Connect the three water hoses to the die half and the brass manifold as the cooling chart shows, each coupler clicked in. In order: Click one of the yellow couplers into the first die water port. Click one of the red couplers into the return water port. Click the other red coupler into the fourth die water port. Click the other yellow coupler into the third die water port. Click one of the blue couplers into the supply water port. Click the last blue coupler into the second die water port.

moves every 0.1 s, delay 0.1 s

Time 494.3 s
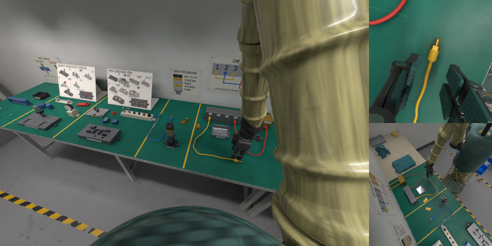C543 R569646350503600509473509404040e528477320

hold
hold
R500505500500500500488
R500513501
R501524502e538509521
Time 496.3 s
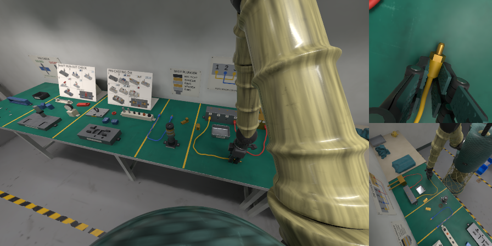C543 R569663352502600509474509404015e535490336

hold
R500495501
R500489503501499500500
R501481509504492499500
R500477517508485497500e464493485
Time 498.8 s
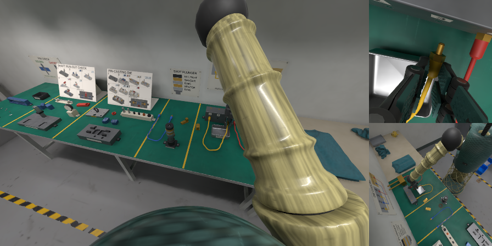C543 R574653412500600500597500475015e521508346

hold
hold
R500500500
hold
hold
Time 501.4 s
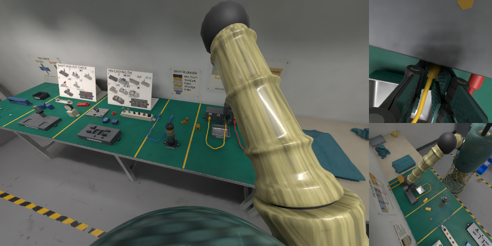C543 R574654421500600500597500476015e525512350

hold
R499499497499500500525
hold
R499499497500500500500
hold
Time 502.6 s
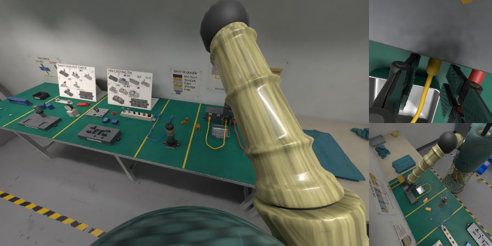C543 R573653421500600500597500476040e524512349

R478471504510500501500
R463470508517500501500
R451473512523500501500e502458468
R443479513523499502500e510463472
R440486513519499502500e516473481
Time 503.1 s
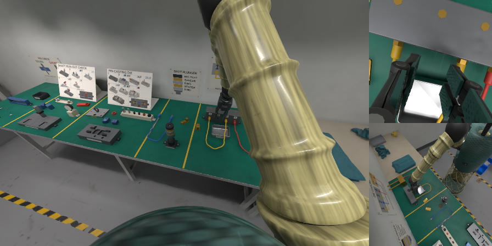C543 R558640424499597524597507477040e522496337

R439493513512499503500
R437497513506499504500
R436501513503499504500
R436504513500499504500e471513500
R437507512496498506500e478515504
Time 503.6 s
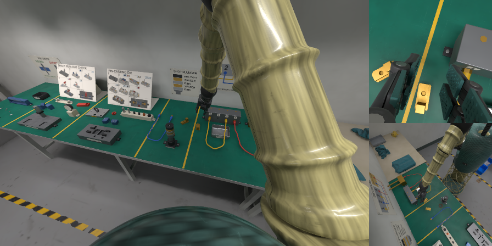C543 R522636432493590543597517481040e514492331

R437509512493497508500e489517510
R439512512488497510500e505520519
R441514511484496512500e518524528
R450516510483496513500e521528531
R461516508485496513500e518530529
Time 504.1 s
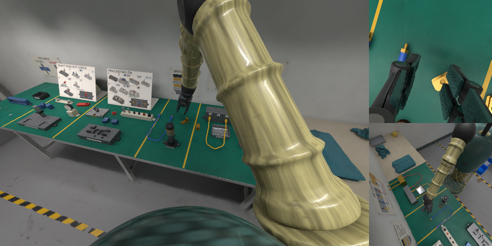C543 R491641437479594526594527481040e512501338

R475514504489497510500e514525522
R487510502494499506500e511517515
R495505501497500504500e508508507
R499501500e505503503
Re503500501
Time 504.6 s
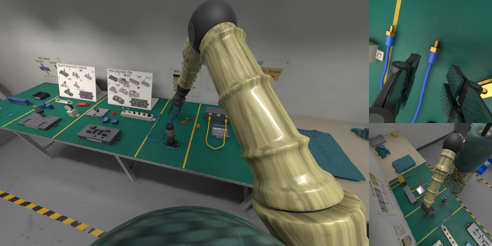C543 R479647439465593508591536479040e517512347

hold
R500501500500500500488
R498505500
R496510500500499500500
R492519500
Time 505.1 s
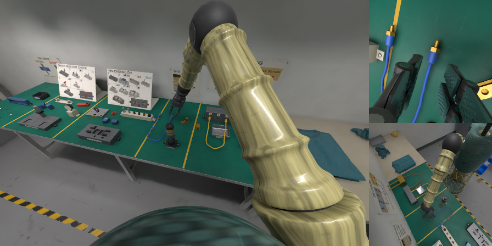C543 R478648439464593508590537479028e517513348

R490526500
R490525500
R492519500
R495512500
R496508501
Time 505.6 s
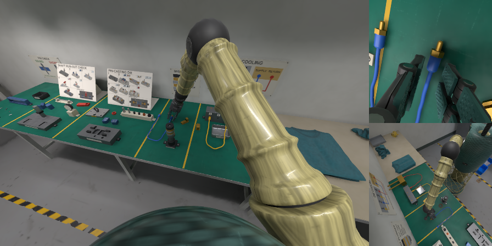C543 R474659439464593508591537479028e516521352

hold
hold
R500501499500499500472
hold
hold
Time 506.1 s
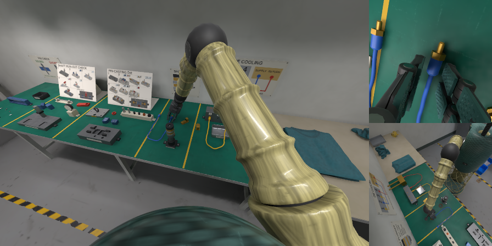C543 R473661440464593508591537480024e515523352

hold
hold
hold
Re505500502
Re516499505
R500501500e526500508
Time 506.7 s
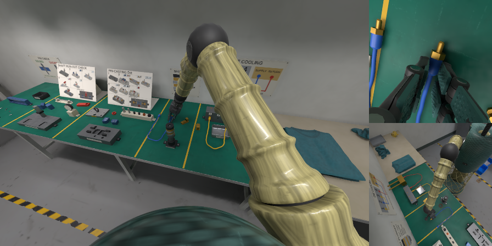C543 R473662439464593508591537480015e516523353

Re528502509
Re529503509
Re529504508
Re528505508
R499501500e527507508
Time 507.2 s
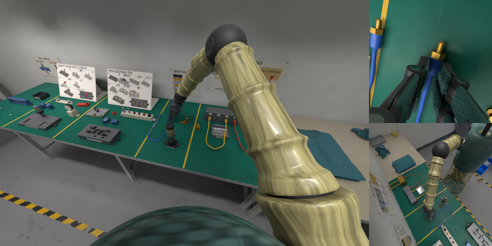C543 R473661440464593508591537480015e530524357

Re527507507
Re526509507
Re526510507
Re525511507
R499501499e525511506
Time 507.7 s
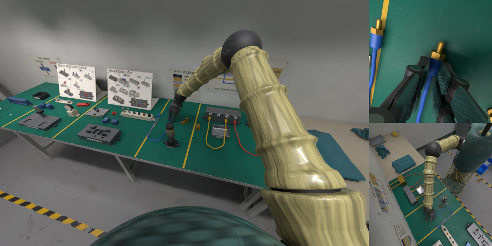C543 R473661440464593508591536480015e543527361

Re525512506
Re525514506
Re525516506
Re523516505
Re524518505
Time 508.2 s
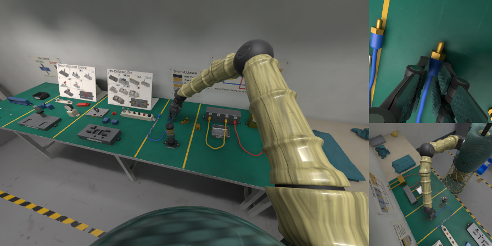C543 R473661440465593508591536480015e556534364

R499501499e525520505
Re525522505
Re524523504
R499501500e522525504
Re523527503
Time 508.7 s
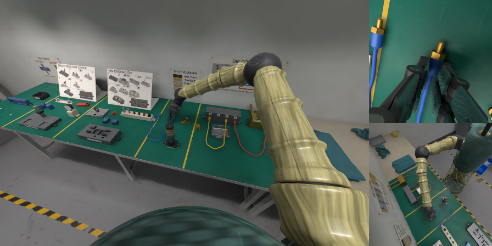C543 R473661440465593508591536480015e568543366

Re523530503
R499501499e522530502
Re522533501
Re519535501
Re516532500
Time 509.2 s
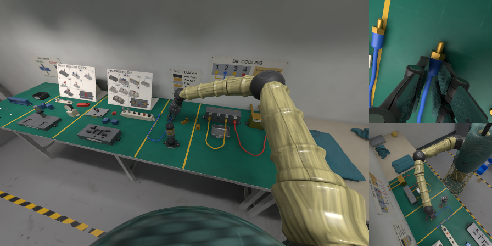C543 R473661440465593508591536480015e580559367

R499496499
R499489498501500500500e505499499
R499476495506501497500e504478497
R501465489510502495500e504459494
R501455480513502493500e503441489
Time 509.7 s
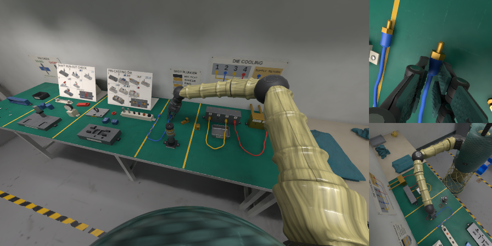C543 R473655438467593514592535481015e585563366

R502449472514503491500e500433485
R502448466513503491500e499435482
R502449462511503493500e501442480
R502451461507502496500e506452479
R502451460503501498500e510459479
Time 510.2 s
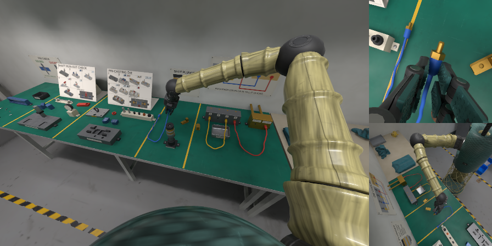C543 R475628421480590538595528484015e587530358

R502452459e513465479
R501451458e514469478
R501452458498500500500e515472478
R501452458497500500500e515473478
R501452459497499500500e514475478
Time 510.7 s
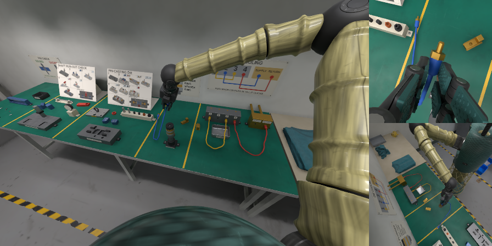C543 R476599397481590539595528483015e596508344

R501452459497499500500e514477477
R501452458497500500500e513477476
R502452457497500500500e513478475
R505453457497500500500e516480474
R510456457497500500500e520483474
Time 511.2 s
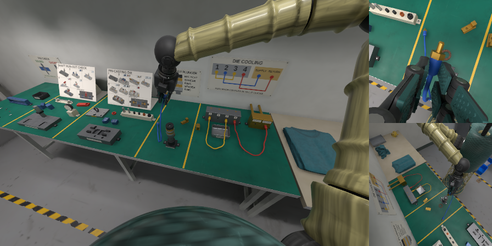C543 R478574374480591536595528483015e604495330

R521462458e528487471
R533469459498500499500e535493469
R545484465498500497500e543503470
R554498474498500496500e547512472
R557511484499501496500e548519475
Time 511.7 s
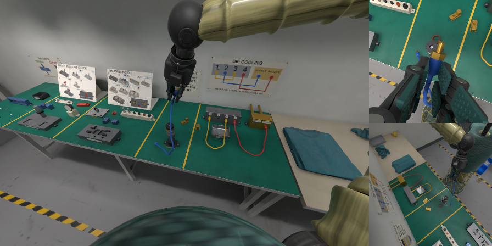C543 R494561356482592535595526482015e619492317

R558519490499501495500e547524477
R558524493500501494500e545528478
R558527495500501494500e543532478
R558528497500501494500e542535477
R558528497500501494500e541538476
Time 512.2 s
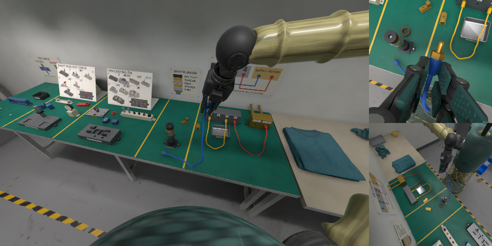C543 R526573352490593536596518481015e645506304

R557527496497502494500e539540476
R557527496495502493500e536542476
R557528497493501494500
R558529497492501494500
R558528496493501495500
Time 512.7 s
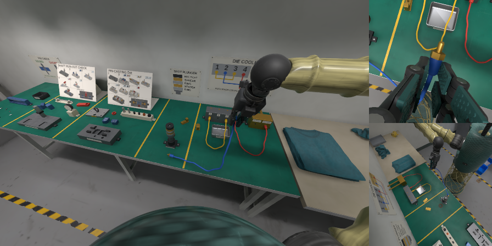C543 R556588350499595530597508478015e667530290

R557528496494501495500
R557528497497500495500
R557528499499500495500
R557530502502501494500
R555531506505501493500
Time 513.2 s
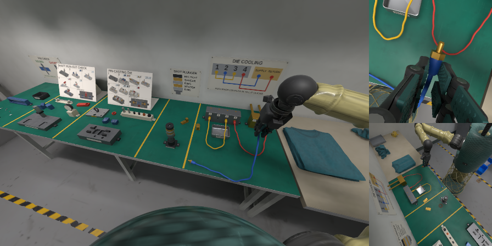C543 R590605350507596526597499477015e683568266

R551533513507501492500
R548535519507501493500
R542537528505501495500
R535538536502500497500
R525537544498500499500
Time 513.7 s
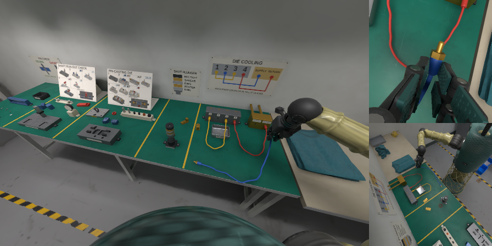C543 R612622360515593534597493475015e684588254

R517536549495500502500
R512535551492500505500
R510534550488499507500e487449553
R509532547485499507500e481452559
R508529543485500507500
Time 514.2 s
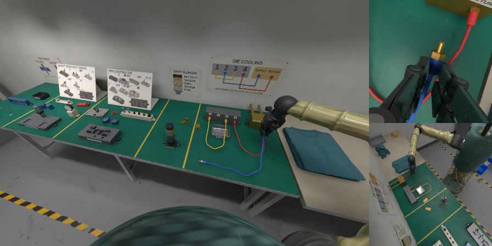C543 R620642389507598516597497476015e679562280

R507524534487500506500
R505519526490500505500e479481542
R504514518494500503500e485488528
R503509512
R501504506
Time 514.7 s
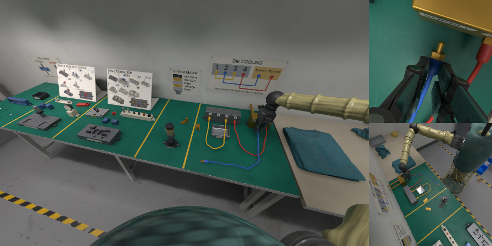C543 R623652401500600500597500476015e670552297

R500501502500500500500
hold
hold
R499498502
R499497504
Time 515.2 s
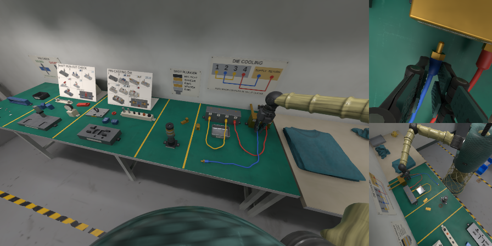C543 R623653402500600500597500476015e669552300

R499497507
R499498508
R501499509
R501499509
R501499507
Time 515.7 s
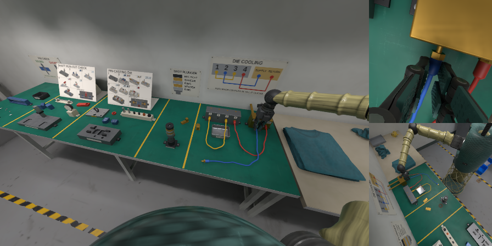C543 R623652407500600500597500476015e667551303

R501499506
hold
hold
hold
R502499506
R502499510
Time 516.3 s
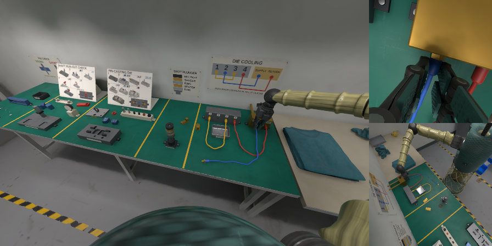C543 R624652408500600499597500477015e666550305

R502499510
R501500506
R500500500
R499500496
hold
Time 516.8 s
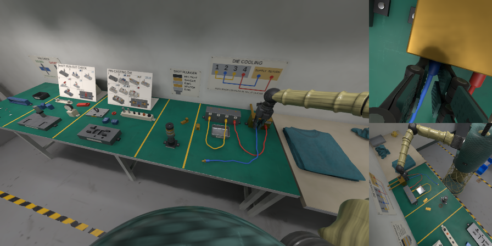C543 R624652409500600500597500477015e665550306

R498499496
hold
hold
R498499497499500500524
hold
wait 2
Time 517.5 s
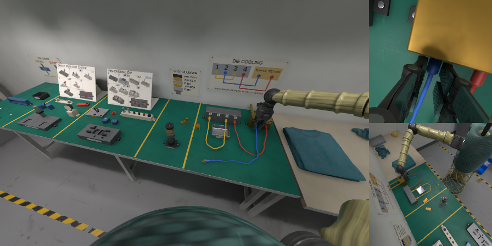C543 R624652409500600500597500476029e665550305

hold
hold
hold
hold
R498493499
R496487497501499500500e503500495
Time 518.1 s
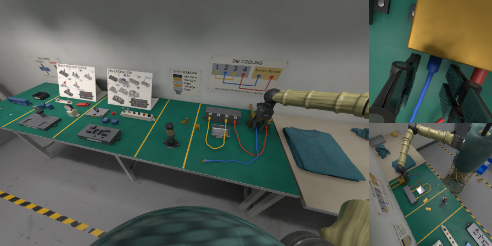C543 R624652408500600500597500476039e665550305

R489480492504496498500e507499487
R480476486508492496500e510498480
R468476479513485494500e513500474
R459481473517478491500e515505471
R453487469517474490500e512506476
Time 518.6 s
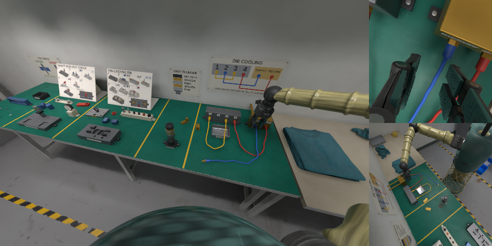C543 R615642403505599512599497488039e670549296

R451492468514472489500e507506486
R450495467508470489500
R449497466504468490500
R449499465500467490500
R450500464497468491500
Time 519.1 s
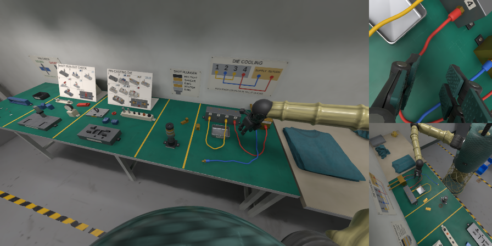C543 R589638385509592538589475538039e673550290

R450502465496468491500e485480521
R450503466495467492500e481478525
R451504466490468494500e475474530
R452504466486470495500e468471535
R452505467483472495500e463471540
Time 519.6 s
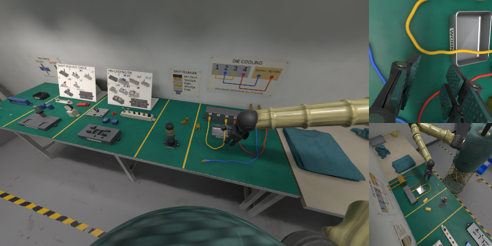C543 R563639366502594534546469583039e663537303

R453506467482472496500e459476542
R458509471486476497500e460483539
R465510476491481498500e466490533
R476510485495487499500
R487510493498493500500
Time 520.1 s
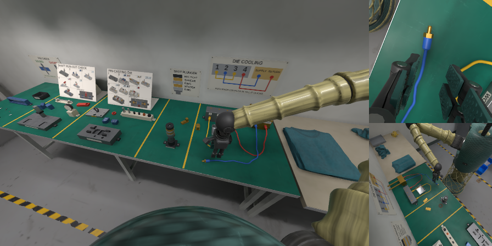C543 R540643350500599511500489599039e642526323

R495506498499497501500
hold
R500500501
hold
hold
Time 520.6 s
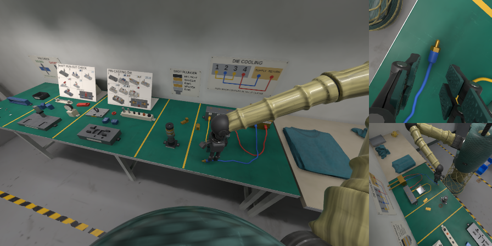C543 R537645348499600509493491599039e638526327

hold
R500505500500500500488
R500512501
R501522503
R502529503500499500500e496517513
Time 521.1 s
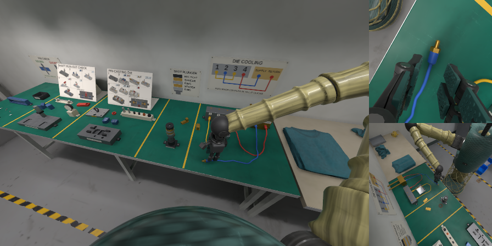C543 R537648348499600509493491599027e638527328

R502529502e496518513
R501523502e497514510
R500515502e496509507
R499509501e499506504
R499504500
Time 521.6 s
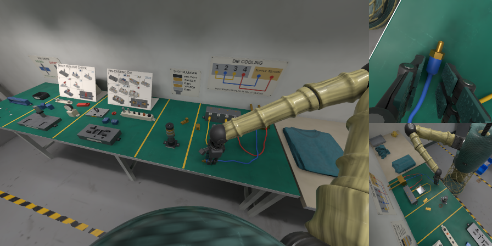C543 R538661350499600508492492599027e635534334

R500501499
hold
R500500500500500500472
hold
hold
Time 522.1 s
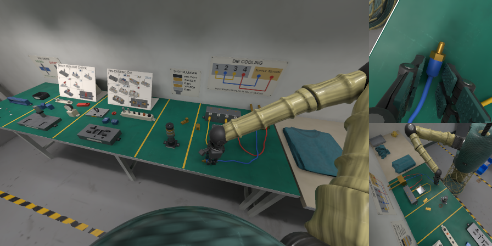C543 R538662350499600509492491599021e635535335

hold
hold
hold
R500494501
R500488503501501500500
R502482509503508501500
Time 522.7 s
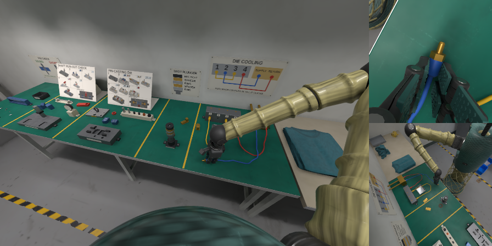C543 R538661350499600509492491599015e636535334

R505479518507516503500
R508480527512522505500e521503482
R510484531515525507500e524511482
R511488535515528508500e520514486
R512490538512530509500e517515489
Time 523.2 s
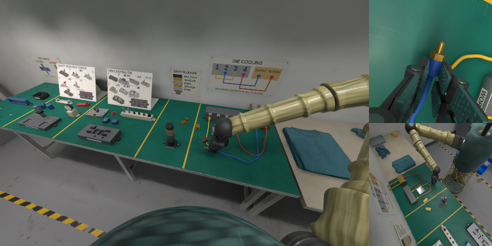C543 R542651363497596527529475592015e644534326

R512493538508531510500
R512495538505531511500
R512497538503532512500
R512498538501532512500
R512499538499531511500e502512503
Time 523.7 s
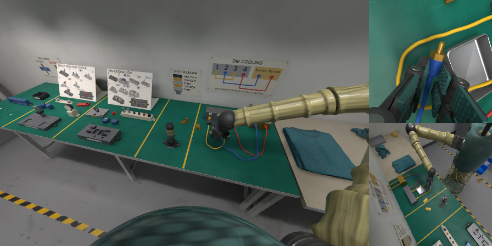C543 R548648383498592539579478557015e650541323

R512500538497531511500
R513501537493531510500
R512502537488529509500
R511504535484527507500e483504519
R510505533482525505500e481507522
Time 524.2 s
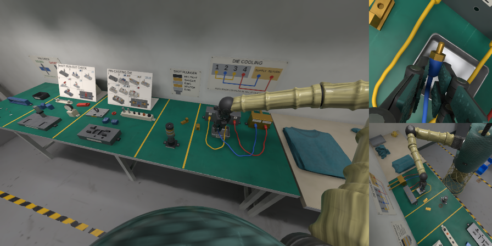C543 R555649404500597525600499505015e647545327

R508506528483521503500e479508523
R506507523485516501500
R504508517492509500500
R503506512
R502503505
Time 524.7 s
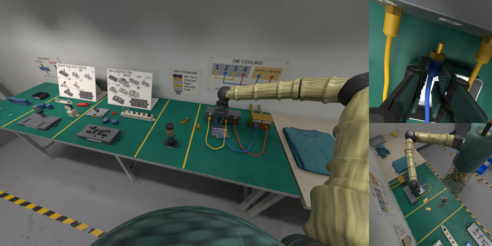C543 R559653416500600500597500476015e637548338

hold
R500500500500500500500
hold
hold
hold
hold
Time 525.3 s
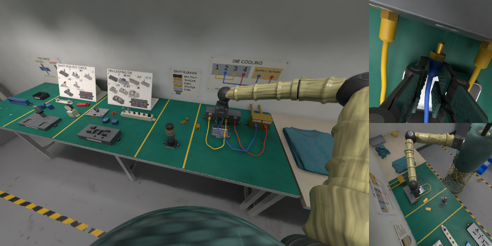C543 R559654417500600500597500476015e637549338

R499499500
R499499501
R499499504
R499499506
R499499509
R500499510
R501499509
